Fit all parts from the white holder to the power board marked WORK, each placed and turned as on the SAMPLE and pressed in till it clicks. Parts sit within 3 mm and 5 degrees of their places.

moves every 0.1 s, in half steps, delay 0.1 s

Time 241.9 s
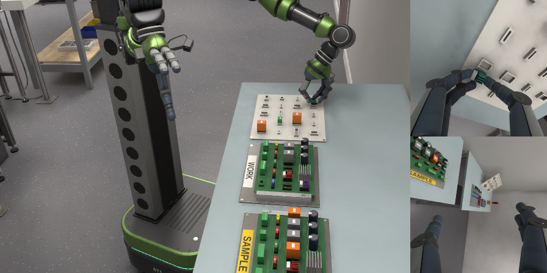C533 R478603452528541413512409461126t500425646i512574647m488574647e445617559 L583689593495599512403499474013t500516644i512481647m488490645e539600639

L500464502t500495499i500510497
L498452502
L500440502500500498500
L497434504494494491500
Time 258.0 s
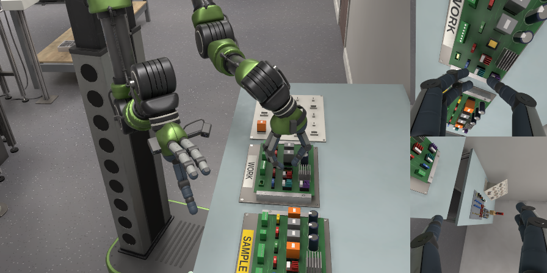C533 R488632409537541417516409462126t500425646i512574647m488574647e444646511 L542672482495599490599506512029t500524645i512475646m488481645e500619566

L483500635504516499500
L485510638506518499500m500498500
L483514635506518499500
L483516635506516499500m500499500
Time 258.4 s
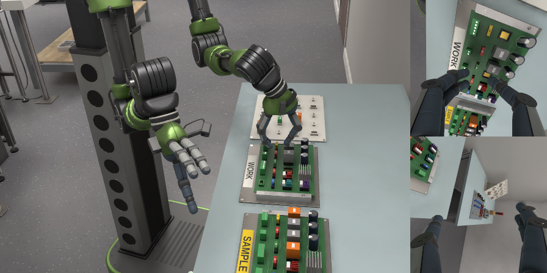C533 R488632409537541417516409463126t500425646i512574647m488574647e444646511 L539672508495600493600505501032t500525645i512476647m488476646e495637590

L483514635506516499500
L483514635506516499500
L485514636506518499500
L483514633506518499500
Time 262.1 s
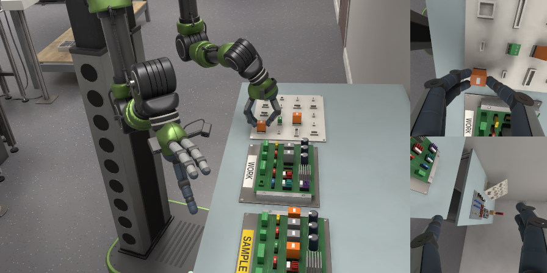C533 R488632409537541417516409462126t500425646i512574647m488574647e444646511 L534686553496600501598504482024t500520645i512480646m488480646e480648631

L500480502
L500470502
L506464489
L521464463
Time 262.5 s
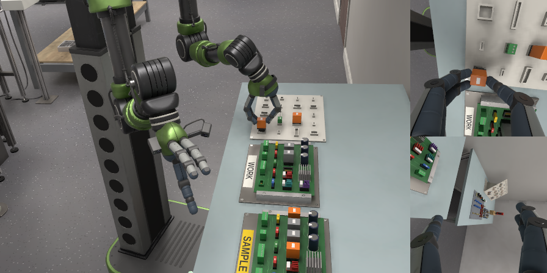C533 R488632409537541417516409463126t500425646i512574647m488574647e444646511 L534682553496600500598504482024t500520645i512480646m488480646e480648630

L537468434
L549474409
L558478397
L560482393
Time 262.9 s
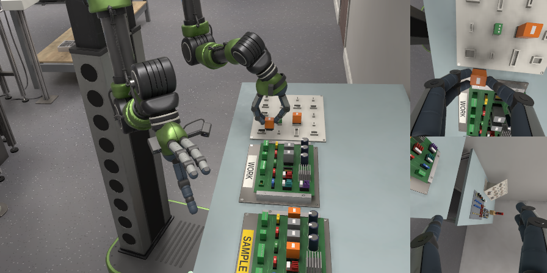C533 R488632409537541417516409462126t500425646i512574647m488574647e444646511 L541677538495600501598505482024t500520645i512480646m488480646e488646614

L555488402
L546496419
L531504445
L518508471
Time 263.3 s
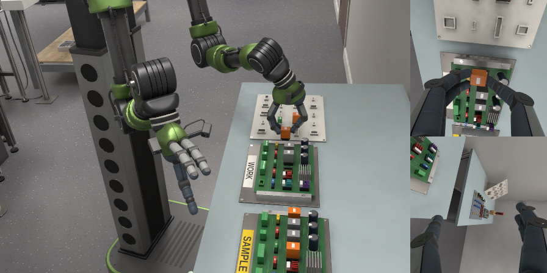C533 R488632409537541417516409462126t500425646i512574647m488574647e444646511 L549676524495600501598505482024t500520645i512480646m488480646e495642602

L506508491
hold
hold
hold
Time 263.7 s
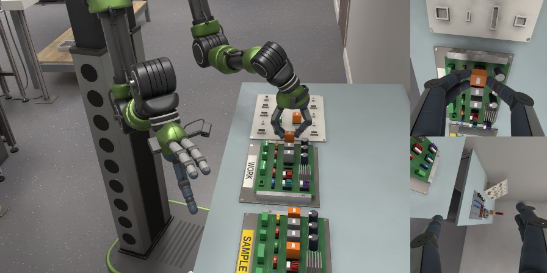C533 R488632409537541417516409463126t500425646i512574647m488574647e444646511 L551677522496600501598504482024t500520645i512480646m488480646e497641599

hold
L500506502502500502500t500487495i500511496m500511497
L500510500503498505500t500479491i500517494m500517494
L500514500t500478491i500518494
L500512502t500481493i500516495m500515495
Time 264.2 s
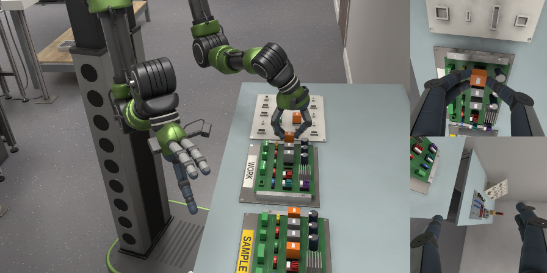C533 R488632409537541417516409462126t500425646i512574647m488574647e444646511 L551679521494600502598506483022t500519644i512480646m488480646e497640598

L499512504t500486495i500513496m500512496
L499512504
L497516504t500484494i500515495m500514496
L497520506t500482493i500517494m500516495
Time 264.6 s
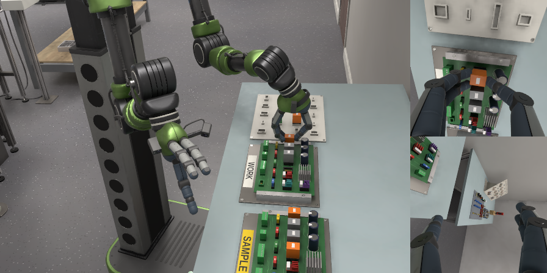C533 R488632409537541417516409463126t500425646i512574647m488574647e444646511 L551680521494600502598507483022t500519644i512480646m488480646e497640598

L497528506t500480491i500518493m500518494
L497534508
hold
Lt500480491m500517494
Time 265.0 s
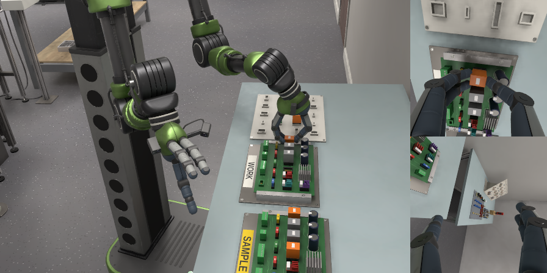C533 R488632409537541417516409463126t500425646i512574647m488574647e444646511 L551682521494600502598506483021t500519644i512480646m488480646e497640598

hold
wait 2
L497510506
L497496504
L499494504
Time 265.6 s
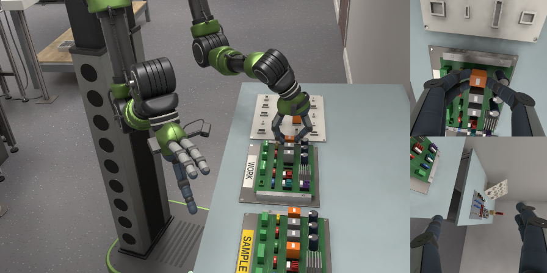C533 R488632409537541417516409463126t500425646i512574647m488574647e444646511 L551682521494600501598506483021t500519643i512480645m488481645e497640598

L499494504
L497494504
hold
hold
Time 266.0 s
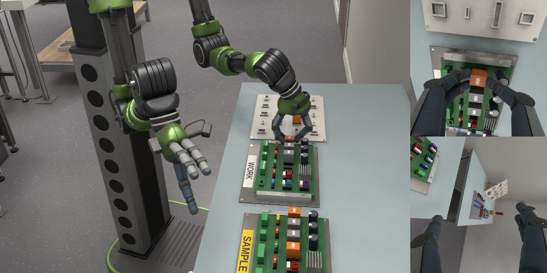C533 R489632409537541417516409463126t500425646i512574647m488574647e444646511 L551682521493600502598507483022t500519643i512480646m488480646e497641598

hold
L500500502
L500504502t500484494i500513496m500512496
Lt500495499i500505499m500504499
Lt500501500i500499500m500499500
L497502504
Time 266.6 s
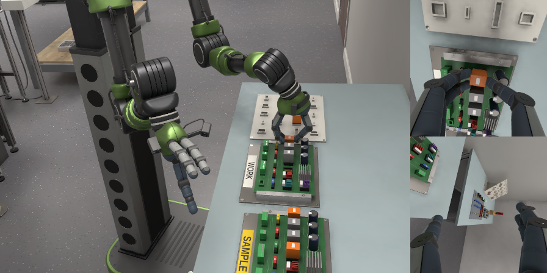C533 R488632409537541417516409463126t500425646i512574647m488574647e444646511 L551682521494600502598506483023t500520644i512480646m488480646e497640598

hold
L497494504i500501500m500501500
L497484504
L497470504i500502500
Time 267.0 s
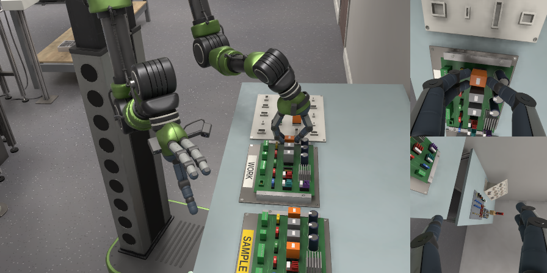C533 R488632409537541417516409462126t500425646i512574647m488574647e444646511 L551682521494600502598507483026t500521644i512479646m488479646e497641598

L499456506t500498500i500501500m500502500
L503438517t500497499
L508430534t500501500i500497500m500498500
L520450569t500504501m500496500
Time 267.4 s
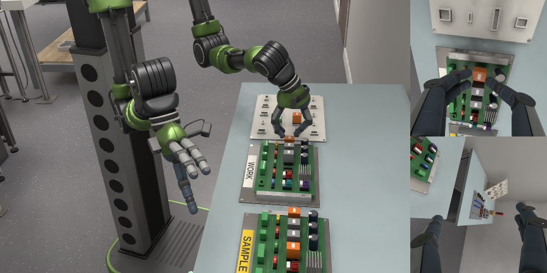C533 R488632409537541417516409463126t500425646i512574647m488574647e444646511 L551674523494600502598507483023t500520643i512480646m488480646e498640598

L528480599500500498500t500505502i500497500
L533512618
L534526622498502498500t500502501
L534536622i500499500m500499500
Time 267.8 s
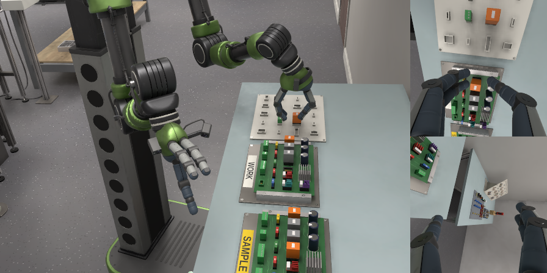C533 R488632409537541417516409463126t500425646i512574647m488574647e444646511 L556671539494600502598506483031t500524645i512477646m488476646e495644609

L533540618498502498500t500501500
L528540603
L522538579
L511530549
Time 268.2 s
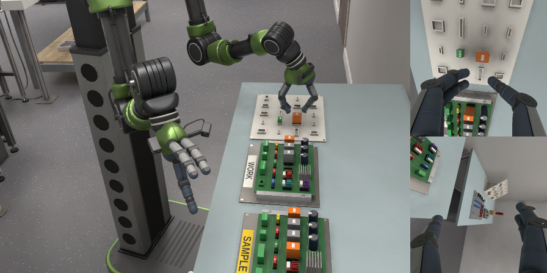C533 R488632409537541417516409463126t500425646i512574647m488574647e444646511 L562677558495600501598505482033t500525645i512476646m488476646e490647621

L506522523
L501512508
hold
hold
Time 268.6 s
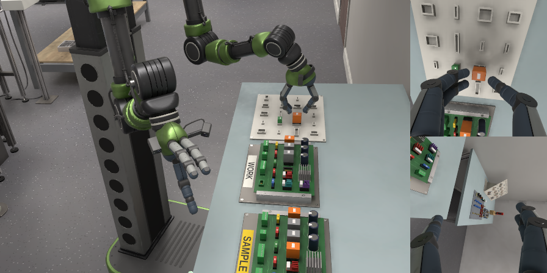C533 R488632409537541417516409463126t500425646i512574647m488574647e444646511 L563681562495600501598505482033t500525645i512476646m488476646e488647622

hold
L498510502
L498520502
L498526502
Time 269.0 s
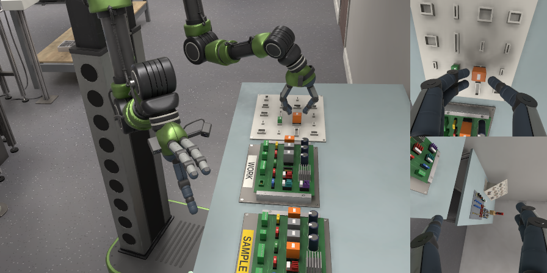C533 R488632409537541417516409463126t500425646i512574647m488574647e444646511 L563682562496600501598505482033t500525645i512476646m488476646e488647623

L500522502
L500516502
hold
L498504502
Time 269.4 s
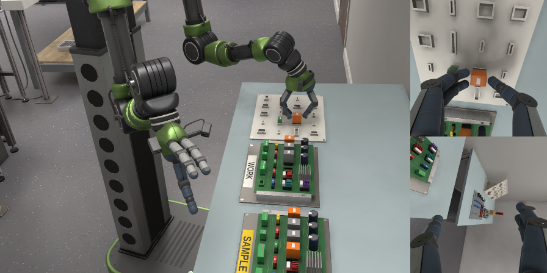C533 R488632409537541417516409463126t500425646i512574647m488574647e444646511 L563686562496600501598505482033t500525645i512476646m488476646e488647623

hold
Lt500496500i500503500m500504500
Li500504500
Lt500496500i500504500m500504500
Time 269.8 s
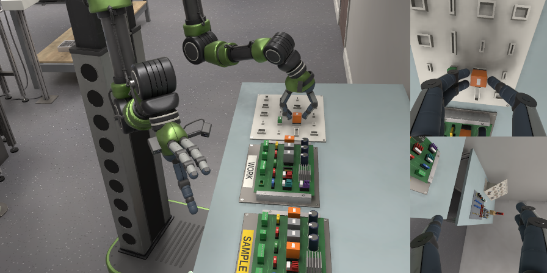C533 R488632409537541417516409463126t500425646i512574647m488574647e444646511 L563686562496600501598504482030t500524645i512477646m488477646e487647623

Lt500496500i500504500m500504500
Lt500501500i500499500m500499500
Lt500497499i500502499m500502499
Lt500494498i500504499m500504499
Lt500491497i500506498m500506498
L500498502m500506498
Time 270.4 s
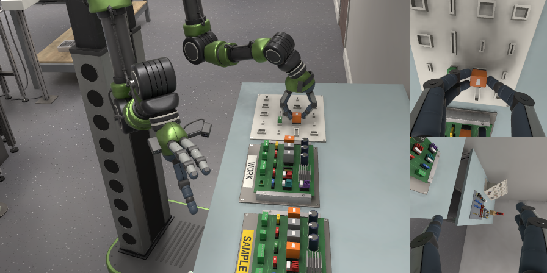C533 R488632409537541417516409463126t500425646i512574647m488574647e444646511 L563686562496600501598505482025t500521645i512479646m488479646e487647623

L500492502i500506498m500507498
L500486502
L500474502
L498466498
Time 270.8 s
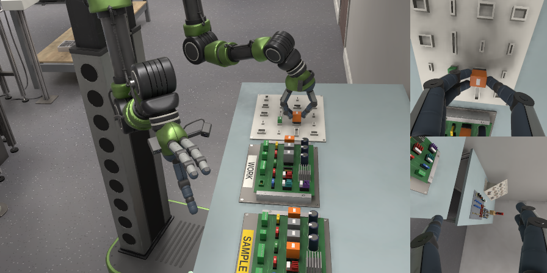C533 R488632409537541417516409463126t500425646i512574647m488574647e444646511 L563685562496600501598505482024t500520645i512480646m488480646e488647623

L493460474
L485458448
L477460416
L474464400
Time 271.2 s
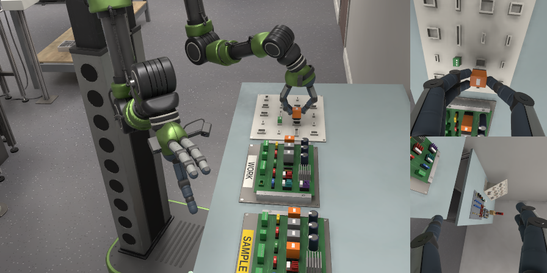C533 R488632409537541417516409463126t500425646i512574647m488574647e444646511 L562678556496600501598504482024t500520645i512480646m488480646e490647620

L470466389
L469468384
L469468384
L469468384
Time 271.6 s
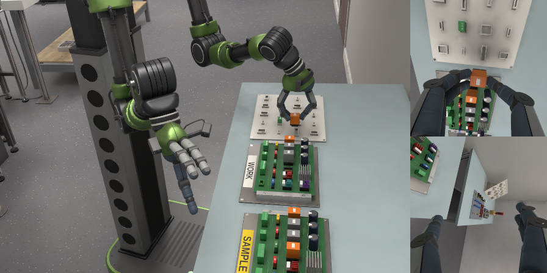C533 R488632409537541417516409462126t500425646i512574647m488574647e444646511 L556672534496600501598504482024t500520645i512480646m488480646e496643605

L468466386
L469466384
L471468385
L470476387
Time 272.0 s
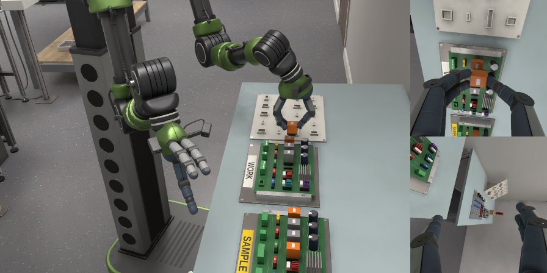C533 R488632409537541417516409462126t500425646i512574647m488574647e444646511 L551667514496600501598505482024t500520645i512480646m488480646e499637590

L471500393
L473528403
L480556433
L489566463
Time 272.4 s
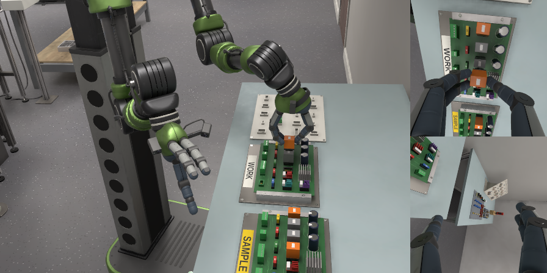C533 R488632409537541417516409462126t500425646i512574647m488574647e444646511 L546669498496600502598505482024t500520645i512480646m488480646e500631580

L496556489
L498534498
hold
hold
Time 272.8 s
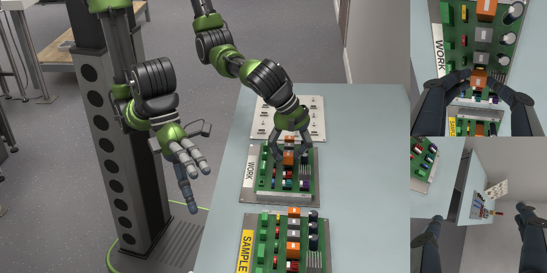C533 R488632409537541417516409463126t500425646i512574647m488574647e444646511 L546678494496600501598505482024t500520645i512480646m488480646e500629578

hold
L499500504
hold
hold
hold
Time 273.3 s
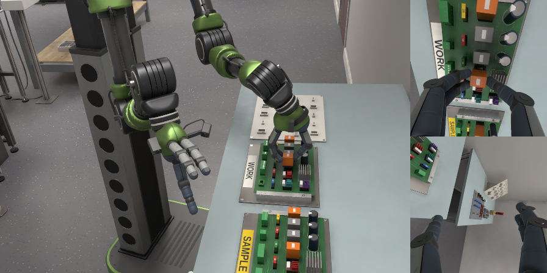C533 R488632409537541417516409462126t500425646i512574647m488574647e444646511 L546678494496600501598504482024t500520645i512480646m488480646e500629578

L500502502500500502500t500487496i500510497m500511497
L502508502499500504500t500480492i500516495m500517494
L502510502t500479491i500517494m500518493
L502512502i500517494
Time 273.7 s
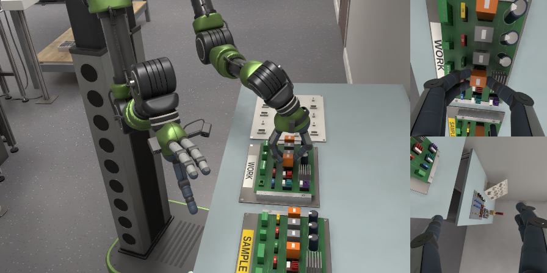C533 R488632409537541417516409462126t500425646i512574647m488574647e444646511 L546679494494600501598506482022t500519644i512480646m488480646e500629578

L500510502
L499512504
L497514504t500485494i500513496m500514495
L497520506
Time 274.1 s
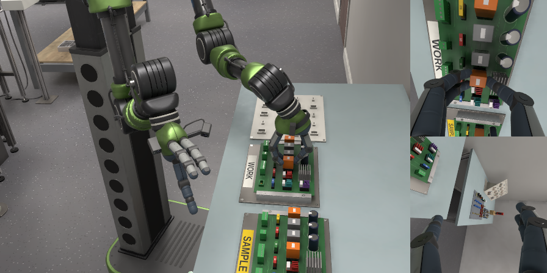C533 R488632409537541417516409463126t500425646i512574647m488574647e444646511 L546681494494600501598506482022t500519644i512480646m488480646e500629578

L497526508t500483493i500515495m500516494
L497532508t500481492i500517494m500517494
L497532508t500480492m500518494
Lt500479491
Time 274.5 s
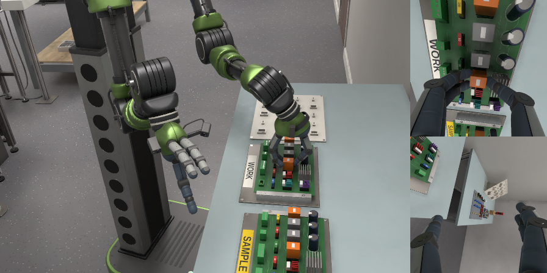C533 R488632409537541417516409463126t500425646i512574647m488574647e444646511 L546683494494600500598506482022t500519644i512480645m488480645e500629578

hold
hold
L497508506
L499496504
L499492504
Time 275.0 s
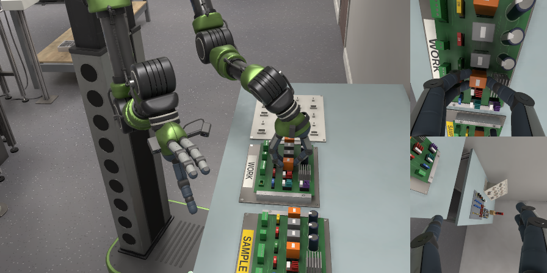C533 R488632409537541417516409463126t500425646i512574647m488574647e444646511 L546683494494600500598506482022t500519643i512480645m488480645e501629578

hold
hold
Lt500485495i500513496m500514496
Lt500484494i500514496
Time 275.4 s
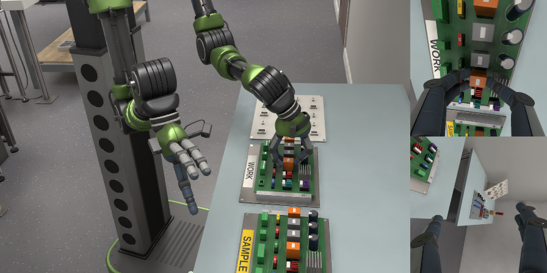C533 R488632409537541417516409462126t500425646i512574647m488574647e444646511 L546682494494600501598506482022t500519644i512480646m488480646e500629578

Lt500481493i500515495m500516495
Lt500479491i500517494m500517494
hold
L499500504
L499504504t500484494i500513496m500513496
Lt500494498i500505499m500505499
Lt500501500i500499500m500499500
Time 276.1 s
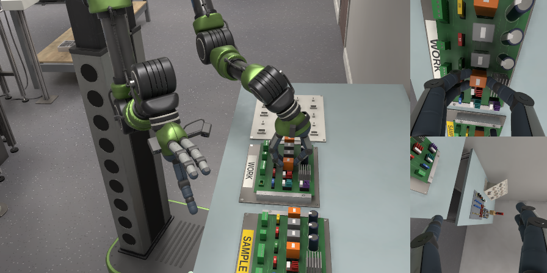C533 R488632409537541417516409462126t500425646i512574647m488574647e444646511 L546682494494600501598506482022t500519644i512480646m488480646e500629578

L499502504t500501500i500499500m500499500
hold
L497494504
L497484504
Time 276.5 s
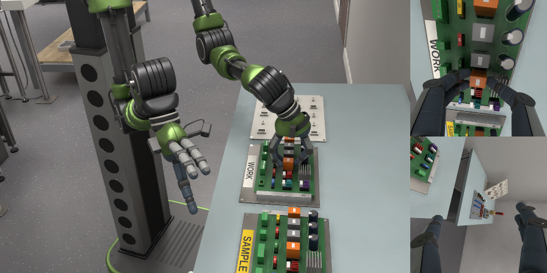C533 R488632409537541417516409462126t500425646i512574647m488574647e444646511 L546682494494600501598506482026t500521644i512478646m488478647e500629578

L497468504
L499454506500498500500
L499436518500496500500
L501428539502492500500t500498501i500503500m500504500
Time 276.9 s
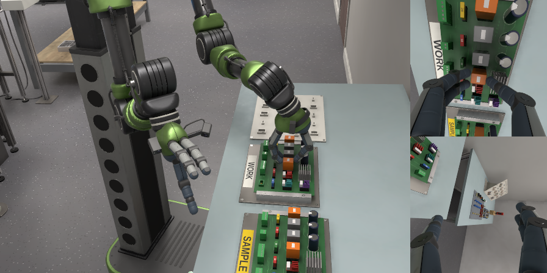C533 R488632409537541417516409463126t500425646i512574647m488574647e444646511 L546678495494600501598506482026t500521644i512478646m488478647e500629578

L502444576502488500500t500498501i500504500m500505500
L504474609502482502500t500497501i500504500
L506504631502478502500t500498500i500502500
L507520638504476503500t500492497i500506498m500506498
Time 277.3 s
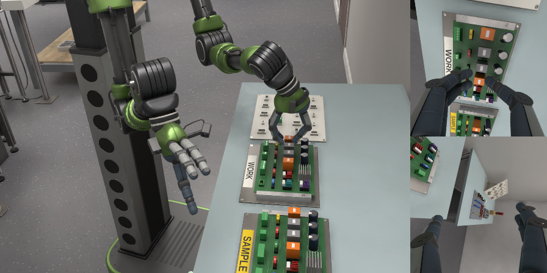C533 R488632409537541417516409462126t500425646i512574647m488574647e444646511 L547669508493600500599507490019t500518645i512482646m488483646e499636588

L507528640504476501500t500498500i500501500m500502500
L507532638504476501500t500495498i500504499m500504499
L505532637504476501500t500503502i500498501m500498501
L505532635504476501500
